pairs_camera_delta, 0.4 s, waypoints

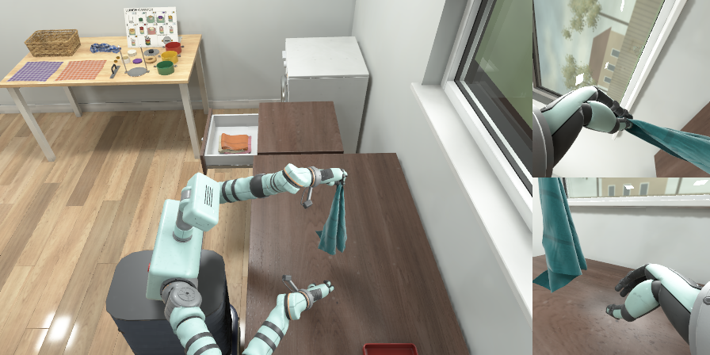R 185 369 1317, 14 3 99, 98 -15 -13, 26, tips 13 20 104, 18 59 105, 3 59 105. L 247 14 1249, 49 23 84, -82 44 36, 0, tips 13 -33 105, 20 -40 105, 4 -39 106. Base. Camera 2169, -3 -72 -70

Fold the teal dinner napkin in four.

R: position x=-1 y=-2 z=-2 rotation rx=+1.4 ry=-0.1 rz=+0.0 grip=-1 thumb thumb_x=+0 thumb_y=-1 thumb_z=+0 index index_x=+0 index_y=+0 index_z=+0 middle middle_x=+0 middle_y=+1 middle_z=+1 | L: position x=-11 y=-13 z=-14 rotation rx=+3.3 ry=-0.5 rz=+0.9 thumb thumb_x=+1 thumb_y=-17 thumb_z=-6 index index_x=-4 index_y=+11 index_z=-5 middle middle_x=-1 middle_y=+6 middle_z=-2 | base forward=+0 left=+0 turn_left=+0.0
